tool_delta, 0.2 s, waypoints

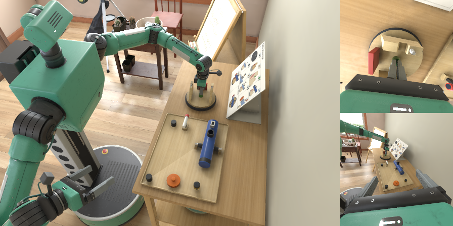R -246 694 356, 63 30 72, 77 -35 -53, 110. L 150 1030 1059, 0 100 -1, -19 -1 -98, 4. Base. Camera 1100, -3 75 66, 100 4 0

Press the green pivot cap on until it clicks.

R499501500 L500500500500500500503 B500499500
